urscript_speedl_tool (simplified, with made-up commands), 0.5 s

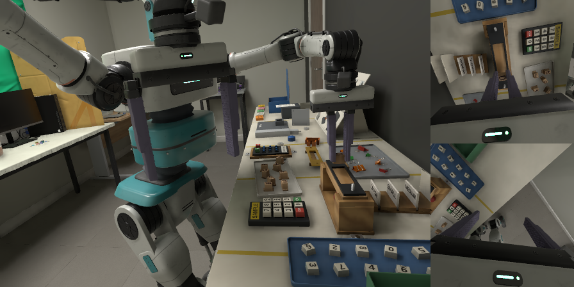R -49 137 390, 0 100 0, -88 -1 -47, 128. L 281 254 622, 0 100 0, -98 0 20, 21. Base. Camera 378, -3 29 96, 99 12 0

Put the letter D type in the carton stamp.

right: speedl(in_tool([0.000, 0.000, 0.000, 0.00, 0.00, 0.00]), a=5)
right: rq_move(0)
left: speedl(in_tool([-0.003, 0.000, 0.032, 0.00, 0.00, 0.00]), a=5)
left: rq_move(227)
set_base([0.000, 0.000, 0.000])
